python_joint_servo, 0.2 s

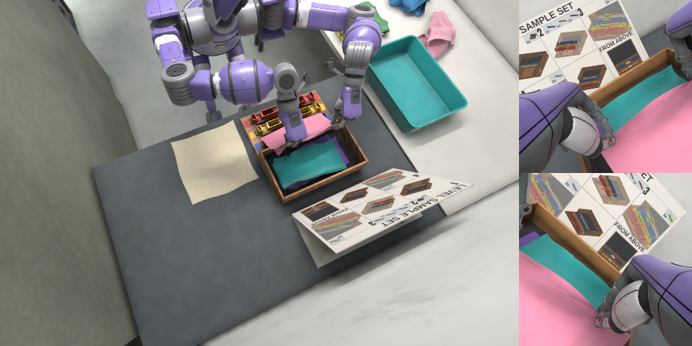R joints 148 5 -89 81 72 -87 66, 598 92 123, 2 -11 -99, 99 13 0, 0, tips 14 38 125, 17 52 126, 6 45 62, -10 43 56. L joints 130 67 -66 106 83 -77 41, 573 260 120, 0 -21 -98, -100 4 0, 0, tips 18 -47 122, 20 -61 125, 7 -45 63, -10 -43 56. Torso joints 210. Base. Camera 919 -153 933, -29 13 -95, 31 95 4
right.servo_j([2.588, 0.079, -1.545, 1.407, 1.250, -1.522, 1.160])
right.gripper.move(0.000)
right.move_thumb(0.014, 0.038, 0.125)
right.move_index(0.017, 0.052, 0.126)
right.move_middle(0.006, 0.045, 0.062)
right.move_ring(-0.010, 0.043, 0.056)
left.servo_j([2.270, 1.173, -1.160, 1.857, 1.450, -1.344, 0.714])
left.gripper.move(0.000)
left.move_thumb(0.018, -0.047, 0.122)
left.move_index(0.020, -0.061, 0.125)
left.move_middle(0.007, -0.045, 0.063)
left.move_ring(-0.010, -0.043, 0.056)
torso.move(0.210)
base.move(0.000, 0.000, 0.000)

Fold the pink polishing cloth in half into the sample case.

right.servo_j([2.555, 0.041, -1.585, 1.294, 1.207, -1.447, 1.127])
right.move_thumb(0.018, 0.064, 0.114)
right.move_index(0.021, 0.026, 0.114)
right.move_middle(0.006, 0.045, 0.063)
left.servo_j([2.233, 1.119, -1.180, 1.747, 1.414, -1.267, 0.634])
left.move_thumb(0.018, -0.067, 0.112)
left.move_index(0.020, -0.038, 0.114)
left.move_middle(0.007, -0.044, 0.063)
